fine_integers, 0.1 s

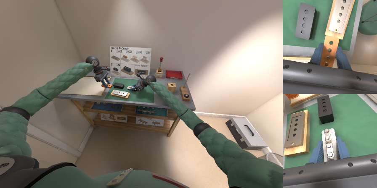R 781 169 20, 13 80 -59, 99 -17 0, 33. L 727 367 84, -3 -28 -96, -99 12 0, 33. Base. Camera 144 14 605, 70 8 -71, 11 -99 0
78062,16945,2037,-18139,-15318,-9163,3340,72698,36660,8426,19363,-21789,2876,3314,0,0,0

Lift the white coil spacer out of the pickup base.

78066,16924,2001,-18133,-15317,-9172,0,71235,31915,7912,18955,-22090,2812,0,0,6,2
